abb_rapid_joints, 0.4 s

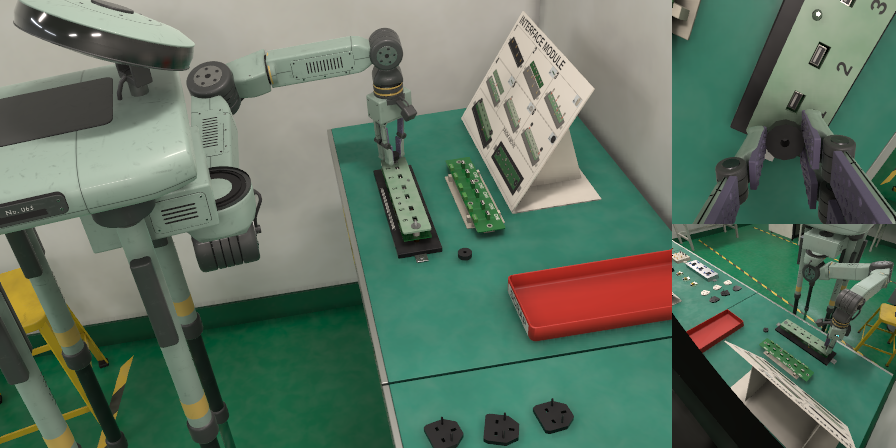R joints -89 109 83 99 70 93 60, 627 298 74, 0 0 -100, -95 -31 0, 25. Torso joints 569. Base. Camera 252 -1074 939, 13 79 -59, 96 -24 -11
MoveAbsJ [-88.6,108.8,83.5,98.6,70.4,93.4,60.4], vmax, fine, tool0;
g_MoveTo 25.3;
Set_torso [568.9];
Set_base [0.0,0.0,0.0];

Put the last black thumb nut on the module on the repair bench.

MoveAbsJ [-88.7,110.5,84.7,98.6,69.1,91.8,8.5], vmax, fine, tool0;
g_MoveTo 15.8;
Set_base [0.1,0.0,0.0];
